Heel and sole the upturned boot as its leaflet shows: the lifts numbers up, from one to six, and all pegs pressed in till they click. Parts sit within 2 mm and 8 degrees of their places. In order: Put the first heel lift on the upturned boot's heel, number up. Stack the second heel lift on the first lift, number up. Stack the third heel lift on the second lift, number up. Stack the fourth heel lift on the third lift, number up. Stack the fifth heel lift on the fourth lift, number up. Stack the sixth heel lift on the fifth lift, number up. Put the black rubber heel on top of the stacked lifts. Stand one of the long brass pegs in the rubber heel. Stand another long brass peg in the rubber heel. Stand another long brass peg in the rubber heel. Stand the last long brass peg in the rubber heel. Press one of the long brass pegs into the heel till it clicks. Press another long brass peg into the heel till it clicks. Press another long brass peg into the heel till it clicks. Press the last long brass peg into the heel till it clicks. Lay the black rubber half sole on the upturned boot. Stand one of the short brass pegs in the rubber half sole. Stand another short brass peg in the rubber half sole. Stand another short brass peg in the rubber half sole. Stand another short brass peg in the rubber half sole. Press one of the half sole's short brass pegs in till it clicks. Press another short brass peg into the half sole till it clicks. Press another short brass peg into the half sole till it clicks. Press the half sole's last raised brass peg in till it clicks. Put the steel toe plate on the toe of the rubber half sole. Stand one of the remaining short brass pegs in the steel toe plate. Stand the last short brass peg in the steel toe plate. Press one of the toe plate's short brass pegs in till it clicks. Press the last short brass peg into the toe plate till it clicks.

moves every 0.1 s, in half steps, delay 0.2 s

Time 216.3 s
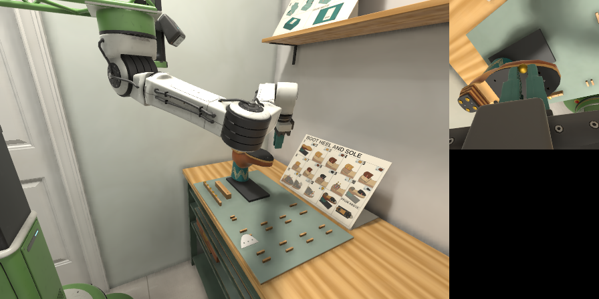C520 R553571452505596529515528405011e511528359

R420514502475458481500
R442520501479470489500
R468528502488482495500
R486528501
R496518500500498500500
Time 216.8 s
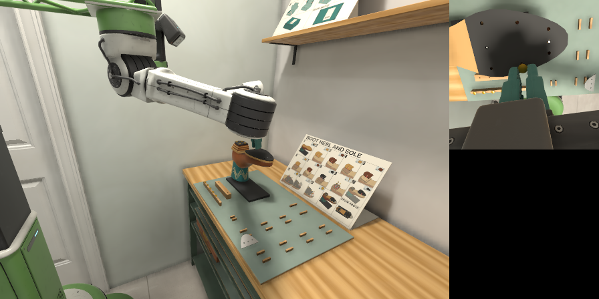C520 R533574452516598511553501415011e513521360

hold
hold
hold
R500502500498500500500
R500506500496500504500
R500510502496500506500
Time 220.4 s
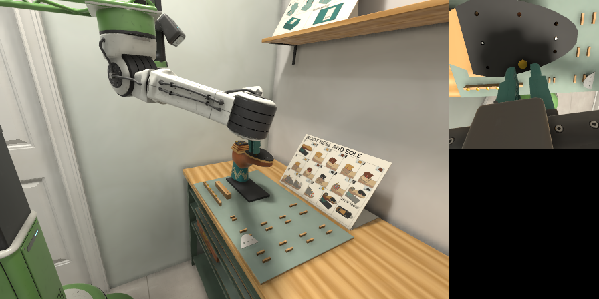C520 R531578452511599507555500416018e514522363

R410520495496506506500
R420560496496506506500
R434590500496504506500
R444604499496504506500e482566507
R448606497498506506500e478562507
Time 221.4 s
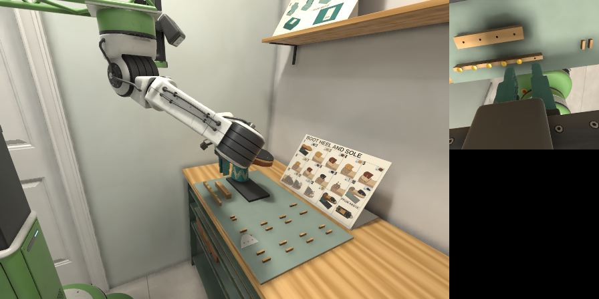C520 R498608451503600501547500412021e508543366

R480542497500502502500
R490520499
hold
hold
hold
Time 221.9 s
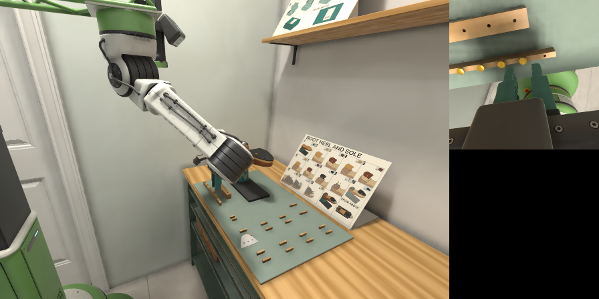C520 R491623451500600500545500411021e503552367

R500516500
R500534500e498506506
R500540500e496510508
R500534502
R498526500500500500500
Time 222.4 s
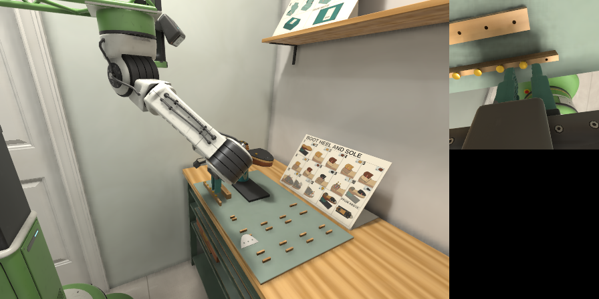C520 R491628451500600500545500411021e502553367

R500520500
R500512500
R500506500500500500486
hold
hold
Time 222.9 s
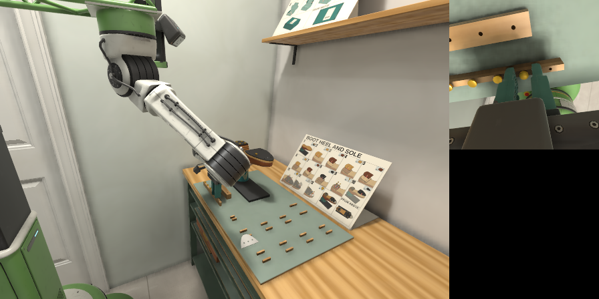C520 R491634451500600500545500411021e501556368

hold
hold
hold
R500496500500500500495
R502476500
R506450500
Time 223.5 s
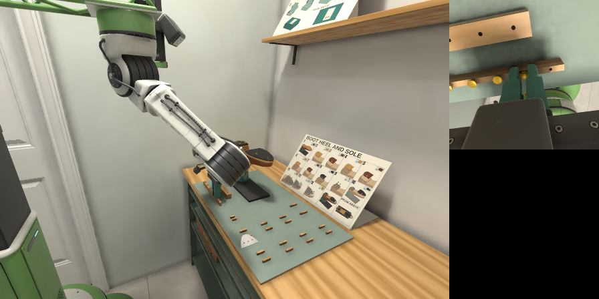C520 R491634451500600500545500411011e501556368

R520422503
R536402506e532450498
R547392509e538440502
R549390509e536438504
R549388509e534436504
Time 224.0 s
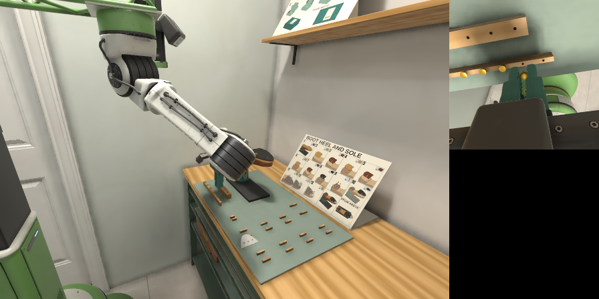C520 R495619452500600500545500411010e505549367

R551388509
R553390509
R557394509
R573408512
R591426515e523438519
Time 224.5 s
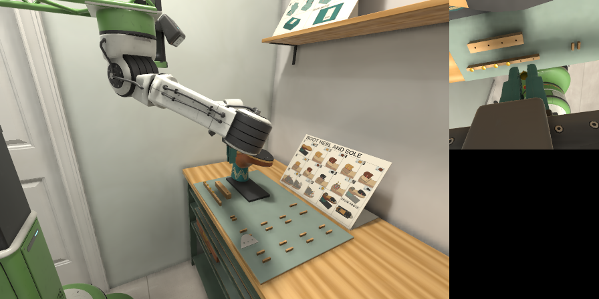C520 R508589454500600500545500411010e514532368

R607456518
R613482520
R609502518
R595508515
R563518509e507498524
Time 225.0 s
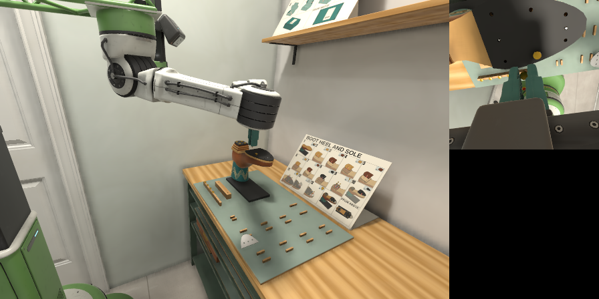C520 R533573458499600500545500411010e519520373

R530524504
R510518501
hold
hold
hold
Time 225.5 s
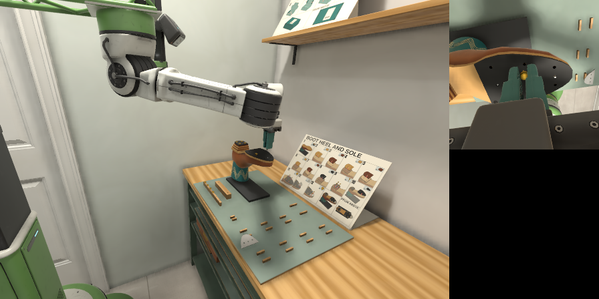C520 R547577461500600500545500411010e521520379

R500502500
R500506500
R500510500
R500512502
R500512502
R500512500
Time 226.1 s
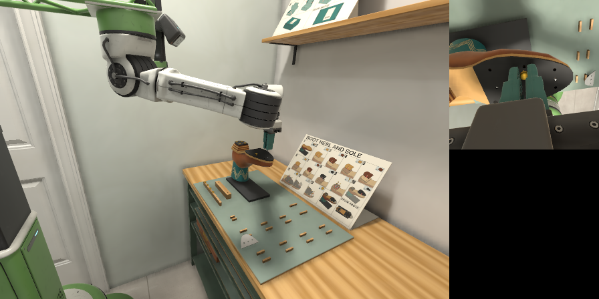C520 R547578461500600500545500411010e521521379

R500510498
R500508498
R500506500500500500510
R500504500500500500508
hold
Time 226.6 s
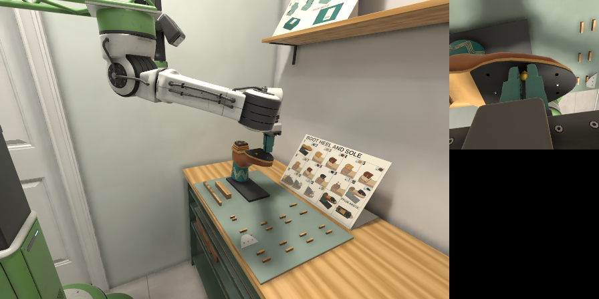C520 R547581461500600500545500411010e520522379

hold
hold
hold
R498500500
hold
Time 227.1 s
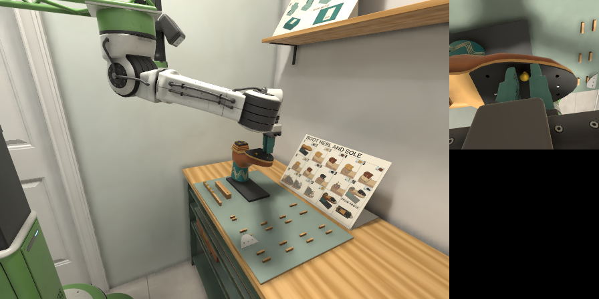C520 R547582461500600500545500411018e520523379

hold
R500476500
R494454500500500500503
R472452500
R444468497e499482486
R414482497
R394498496
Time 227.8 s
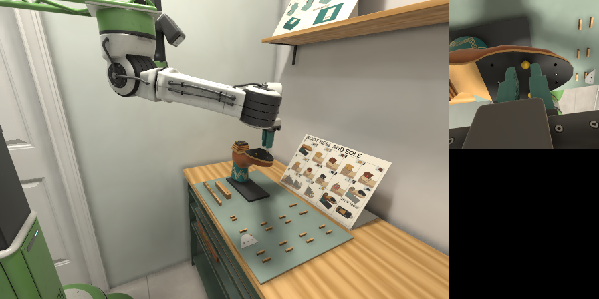C520 R545575461500600500545500411018e521520378

R390528496
R398554498e488544493
R412578497e486550497
R424592496
R430598498
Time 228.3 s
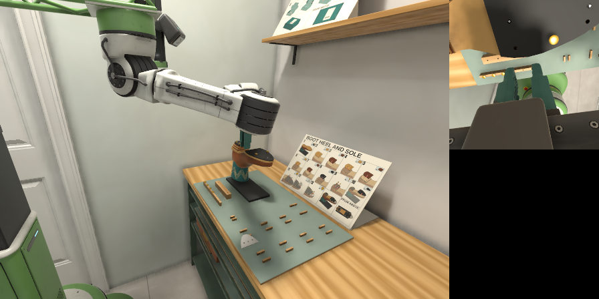C520 R519578460501600500545500411021e518525374

R432598498
R432596498
R432596498e474558507
R436590498
R442580499
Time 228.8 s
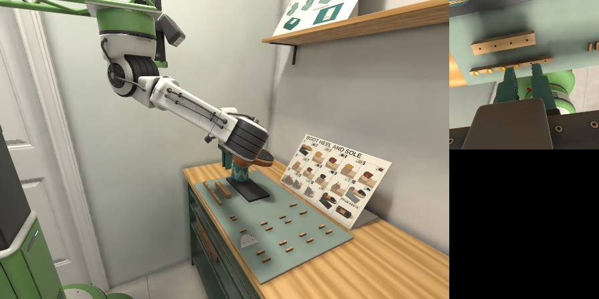C520 R500604459500600500545500411021e512542374

R456560498
R472538500
R488518499
hold
hold
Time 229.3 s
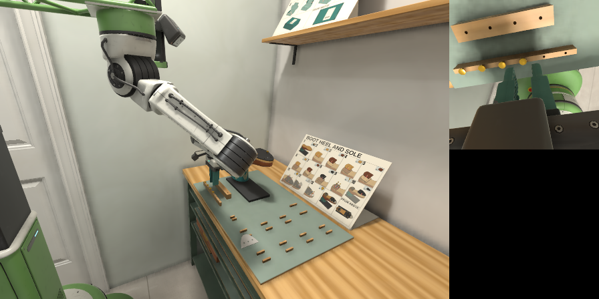C520 R487622459500600500545500411021e506553376

hold
R500516500
R500534500
R498540500
R498536500
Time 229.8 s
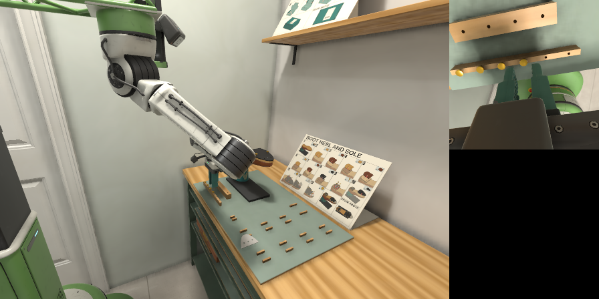C520 R487626459500600500545500411021e506554376

R500526500e496506504
R500518500e500502504
R500510500
R500506500500500500486
hold
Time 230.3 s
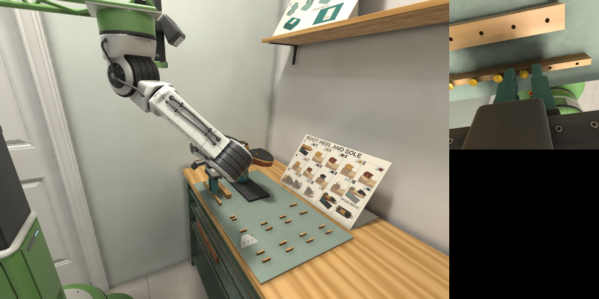C520 R487633459500600500545500411021e504557377

hold
hold
R500500500
hold
R500496500500500500495
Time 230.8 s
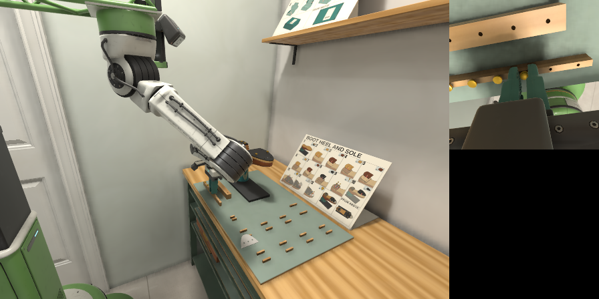C520 R487634459500600500545500411011e504557377

R500476500500500500495
R504450502500500500495
R520422505
R536404508e530452500
R545392510e536442504
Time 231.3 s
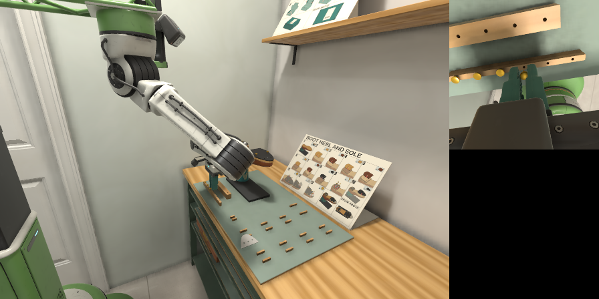C520 R487627459500600500545500411010e505556376

R547388511e536440506
R549388511e534438506
R551388513e533434508
R553390513e531434510
R557394513e527436513
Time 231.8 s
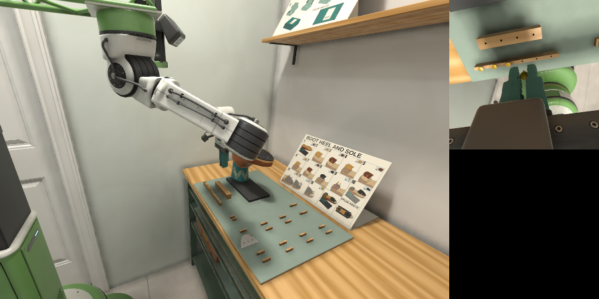C520 R500598462500600500545500411010e513541377

R571408516e523440513
R589426523e521442519
R606456526e517456523
R612482528
R607500524
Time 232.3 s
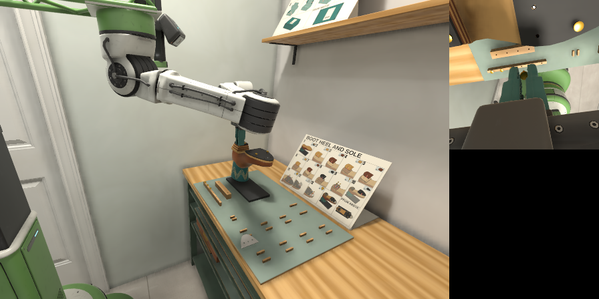C520 R519574467500600500545500411011e520524380

R591508521
R561518513
R530524506
R512518501
hold
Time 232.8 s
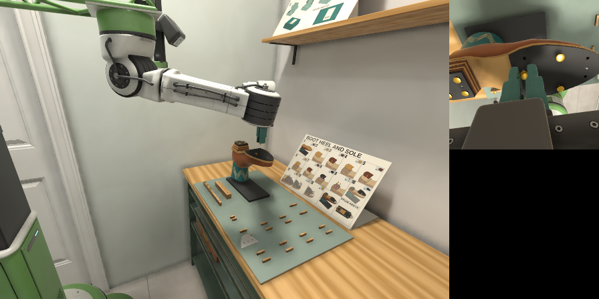C520 R541575472499600500545500411011e523521388

hold
hold
R500504500
R500508500
R500510502
R500510502
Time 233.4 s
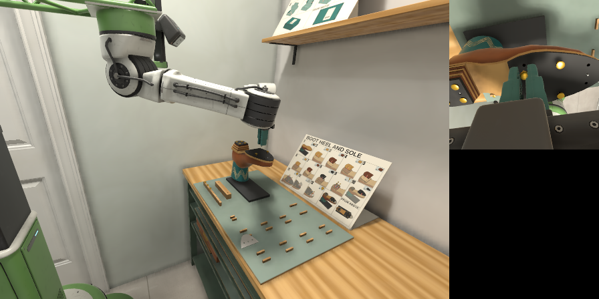C520 R542577472500600500545500411011e522523389

R500512500e500500500
R500512500
R500510500
R498508500
R498506500500500500510
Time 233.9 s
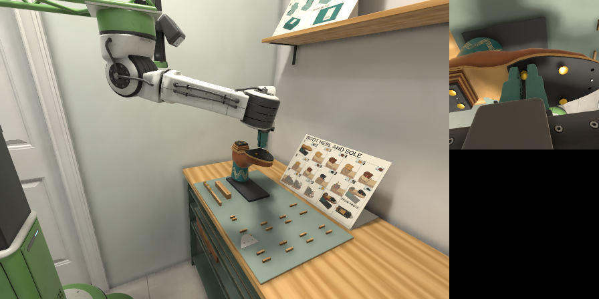C520 R543580472500600500545500411011e522523389

R498506500500500500507
hold
hold
hold
hold
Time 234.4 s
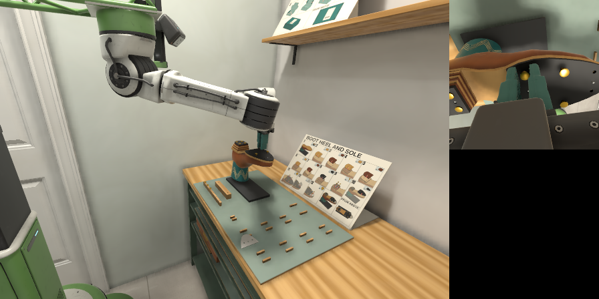C520 R543582472500600499545499411018e522524389

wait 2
R498476500
R494456500500500500503
R472454498
R446466495e499488482
R415480491e497496480
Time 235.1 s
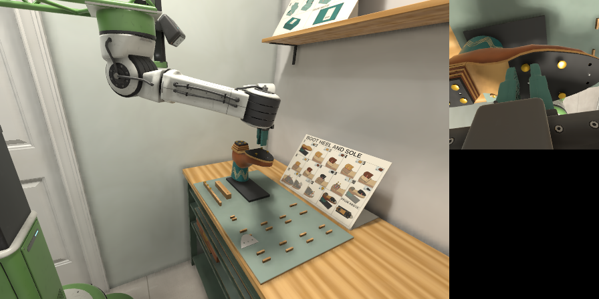C520 R541576472500600500545499411018e523522389

R395498490e495510480
R391528490e491530486
R399554490e487544491
R413578491e484556495
R425592492e480564497
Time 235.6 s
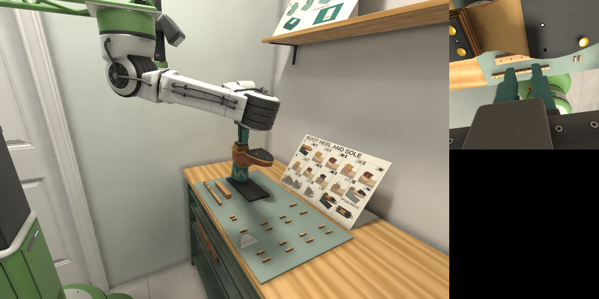C520 R517577470501600500545499411021e522524385

R432598494e476566497
R432598494e474564499
R432598494e472562502
R432596494e470562502
R438590493e470556504
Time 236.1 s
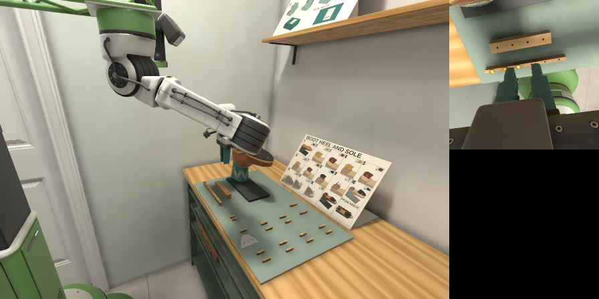C520 R498601468500600499545499411021e516540384

R444580495e472550504
R458560496e478536503
R472538498e486522501
R488516497e494510498
R496504500e498504498
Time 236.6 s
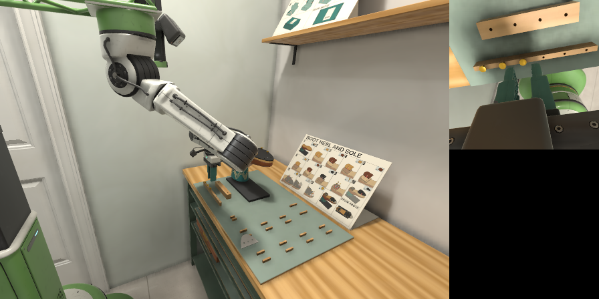C520 R484622467500600499545499411021e509554385

R500500500e500500498
Re502498498
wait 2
R498518500
R498536500
R498540500
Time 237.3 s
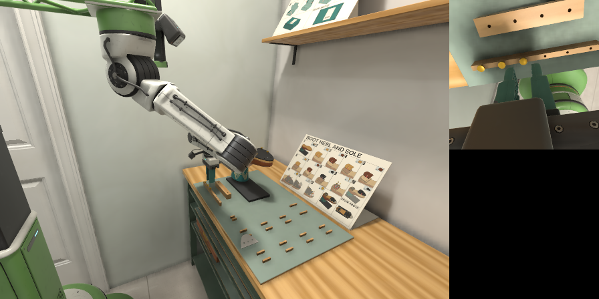C520 R483623467500600500545499411021e508555386

R500534498
R498526498
R500518500
R500512500
R500506500502500500486
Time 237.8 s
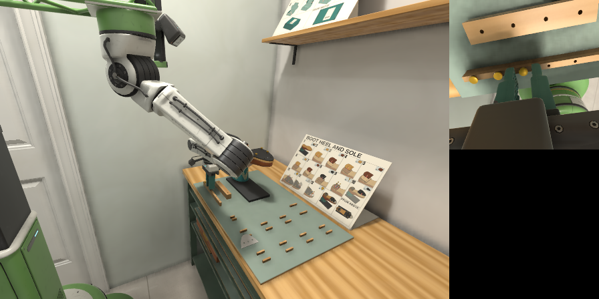C520 R483632466500600499545499411021e505558386

R500502500
R500500500500500500500
hold
hold
hold
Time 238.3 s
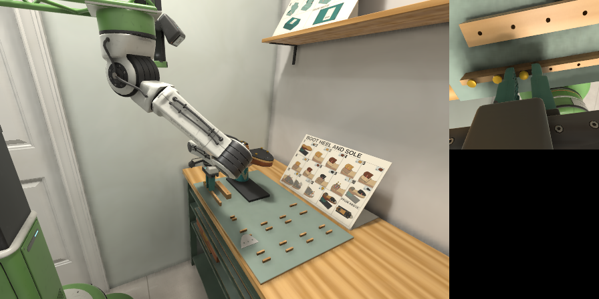C520 R483634466500600500545500411020e505559385

R500494500500500500495
R502474500500500500495
R506448500500500500495e518476497
R522420499e528460492
R540400498e532450490
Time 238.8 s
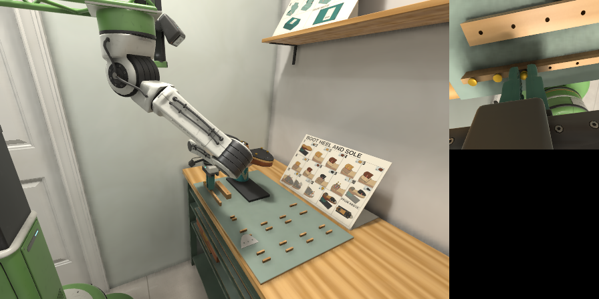C520 R483632467500600500545500411010e505558385

R550390497e533442488
R552388499e534436490
R552386499e532434492
R552386497e528434492
R554388497e526432493
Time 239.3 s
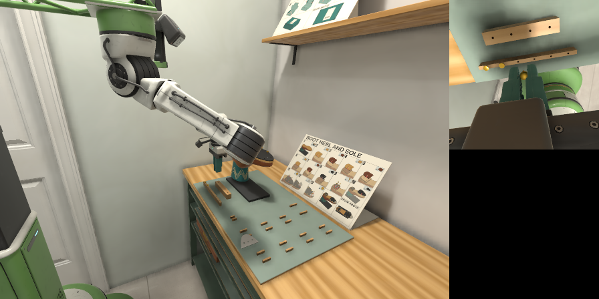C520 R493606466500600500545500411010e513545383

R558390497e524428493
R570406498
R582430495
R592466495
R590496495
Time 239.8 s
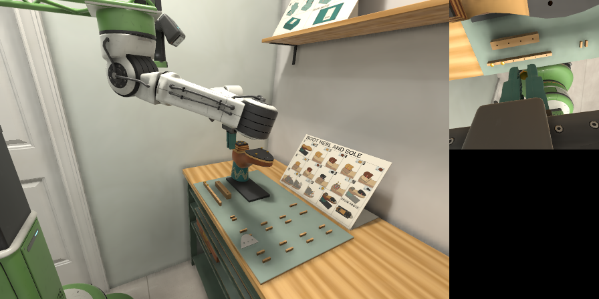C520 R508578465500600500545500411010e520527380

R564518498
R534524498
R512518499
hold
hold
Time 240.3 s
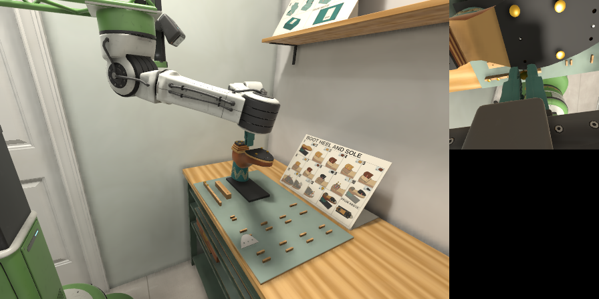C520 R527576465500600500545500411010e520524379

hold
R498502500
R498506500
R498510500
R498512500e500500498
R500512500
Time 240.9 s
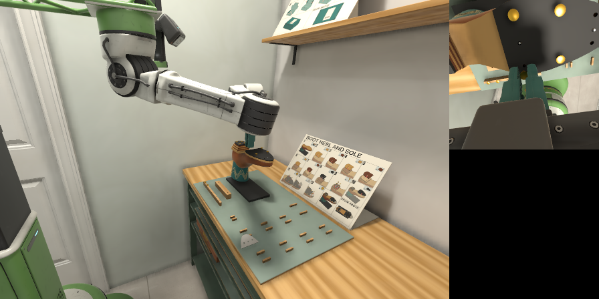C520 R527578465500600500545500411010e520525379

R500510500
R500510500
R500510498
R500508498500500500510
R500508498500500500508
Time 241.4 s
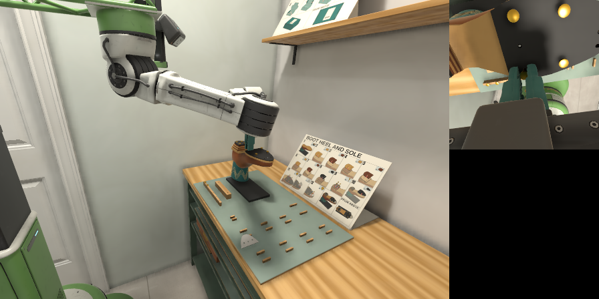C520 R527581465500600500545500411010e520526379

R500500500
hold
hold
hold
hold
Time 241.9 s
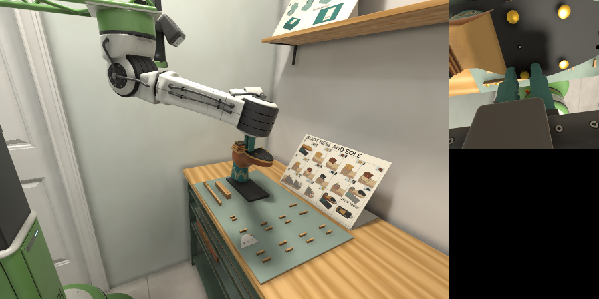C520 R527581465500600500545500411018e519526379

hold
R500490500
R500480500500500500482
R500484500
hold
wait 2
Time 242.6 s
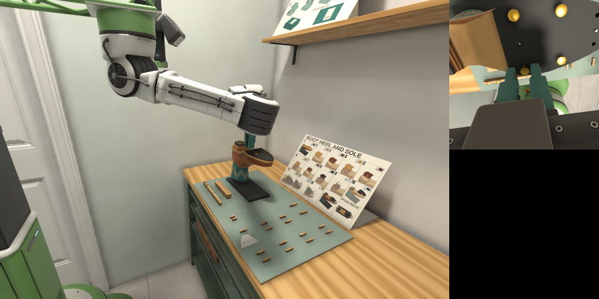C520 R527578465500600500545500411018e520525379

hold
hold
hold
hold
R500506500
R500516500
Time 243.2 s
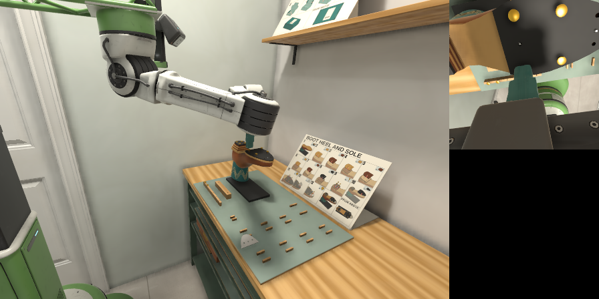C520 R527578465500600500545500411000e520525379

R500520500
R500520500
R500522498
R500524498
hold
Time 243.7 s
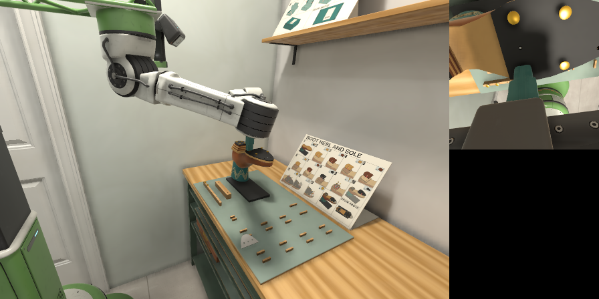C520 R527582465500600500545500411000e519527379

R500510498
R500494498
R500476496
R507466486e503474490
R516474471
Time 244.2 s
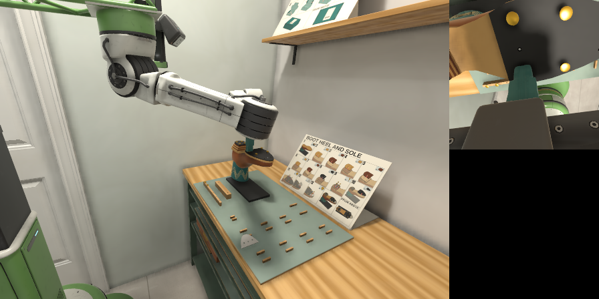C520 R527582465500600500545500411000e519528379

R528486458
R529496452
R522508463
R511518479
R504522494
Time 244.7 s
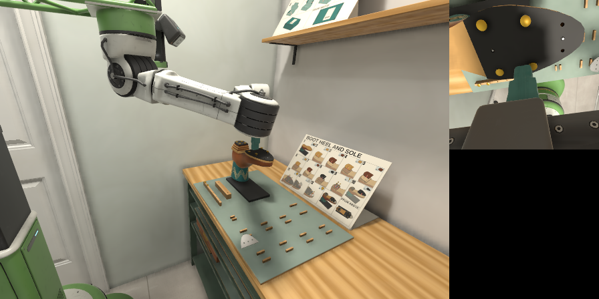C520 R533577456500600500545500411000e518524372

R500524498
R500524500
R500524500
R500522500
R500510500
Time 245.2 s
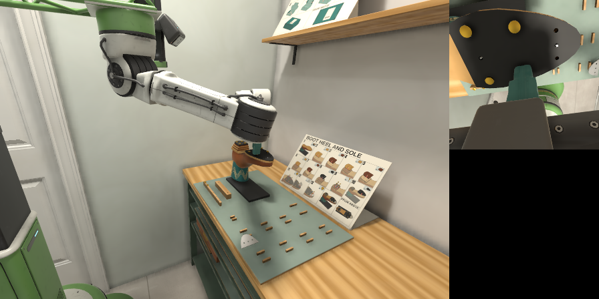C520 R534582454500600500545500411000e516527370

R500492500
R502474502e506480502
R517466509e511474509
R535474518e513480521
R552488527e516486535
